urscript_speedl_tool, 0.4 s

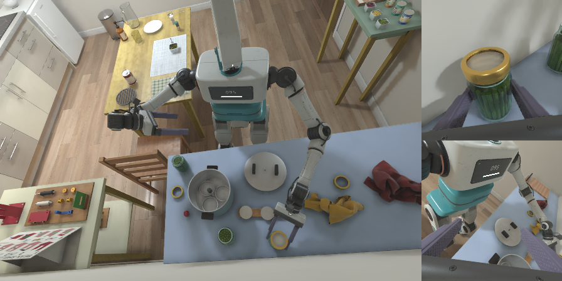R -282 744 498, 75 61 25, 50 -28 -82, 128. L 99 1106 39, -44 50 -75, -86 0 51, 77. Base. Camera 1161, -17 87 47, 98 19 0

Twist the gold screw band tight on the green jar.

speedl(in_tool([-0.027, 0.004, 0.074, 0.53, -0.13, -0.39]), a=5) # right
rq_move(0) # right
speedl(in_tool([0.076, 0.085, -0.114, -0.20, -0.01, 0.11]), a=5) # left
rq_move(121) # left
set_base([0.000, 0.000, 0.000])
